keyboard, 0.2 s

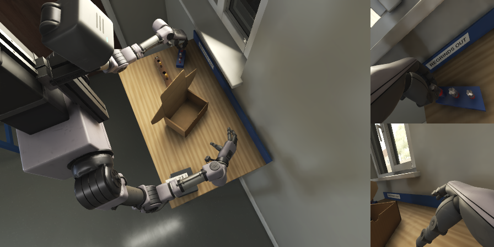R 147 1108 345, -21 60 77, 79 -35 50, 96, tips 15 -12 123, 26 105 124, 5 106 125, -16 106 122, -40 102 103. L -62 1139 950, 1 100 1, -91 1 -41, 11, tips 15 -33 124, 22 -60 125, 5 -59 125, -12 -43 56, -28 -40 51. Base. Camera 2026, -3 93 36, 100 3 0

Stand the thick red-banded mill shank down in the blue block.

L> d1 f2 x11
